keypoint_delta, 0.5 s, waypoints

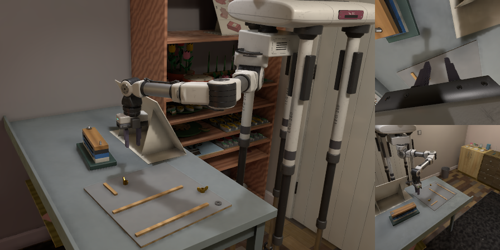R -195 557 1269, 0 100 0, 88 0 47, 35. Base. Camera 677, 1 35 94, 100 -3 0

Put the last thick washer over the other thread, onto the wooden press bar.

R657514378501501499501501499 B500500500
